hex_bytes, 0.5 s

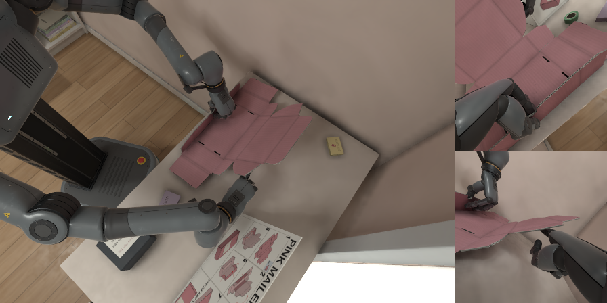R 69 813 217, 33 87 37, 58 -50 65, 0, tips 31 82 88, 34 148 90, 6 40 65, -13 38 59. L -30 844 496, -22 96 18, -70 -28 66, 0, tips 17 -29 123, 23 -43 122, 6 -42 121, -13 -48 121. Base. Camera 878, 1 92 38, 100 -1 0

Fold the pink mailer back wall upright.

8BB85D75585B8257D6FFF8008008007F87E08288008008008008008008038008087F17F07F4FE78087F18008008008008007F380C800800800800800800
